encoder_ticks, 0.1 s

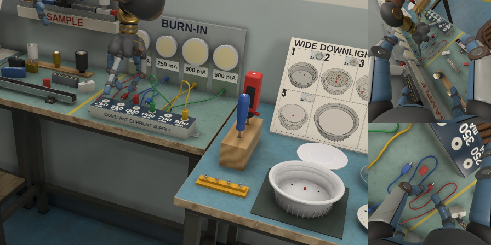R joints 22 57 -93 71 63 -85 -58, 678 -58 827, -13 -5 -99, -36 93 0, 19, tips 0 -19 179, 146 0 158, 0 20 179, -146 0 158. L joints 49 23 -38 106 67 -106 34, 648 214 1065, 16 -72 -67, -97 -25 4, 195, tips 0 110 179, 110 0 179, 0 -110 179, -110 0 179. Torso joints 483. Camera -372 -1094 1476, 71 53 -47, 62 -78 6
2298,2701,992,2859,2770,1085,1387,19,0,-19,179,146,0,158,0,20,179,-146,0,158,2606,2309,1619,3258,2805,839,2435,195,0,110,179,110,0,179,0,-110,179,-110,0,179,483

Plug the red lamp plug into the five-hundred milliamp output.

2289,2684,990,2829,2756,1110,1374,19,0,-19,179,146,0,158,0,20,179,-145,0,158,2606,2309,1619,3258,2806,839,2435,195,0,110,179,110,0,179,0,-110,179,-110,0,179,483
